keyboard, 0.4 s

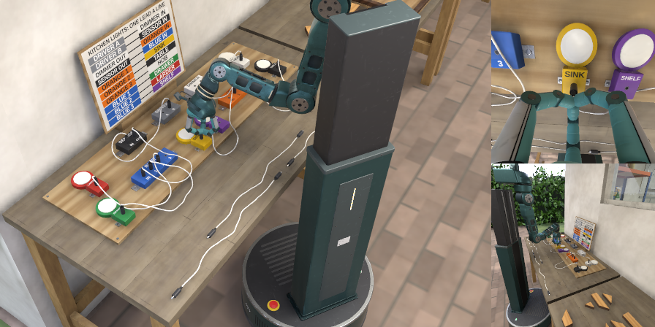R -132 1276 1399, 0 100 0, 86 0 51, 0, tips 0 -4 136, 7 4 137, -7 4 137. Base. Camera 1346, 1 71 70, 100 -1 0

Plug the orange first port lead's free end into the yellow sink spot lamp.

> d2 f2 z30
